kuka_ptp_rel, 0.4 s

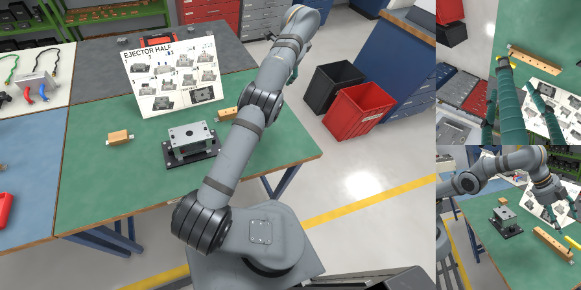R joints -64 111 61 15 -17 89 44, 587 -290 245, 44 -25 -86, -76 41 -50, 90. Torso joints 774. Base. Camera 8 146 747, 54 -18 -82, -31 -95 0

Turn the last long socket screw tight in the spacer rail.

END
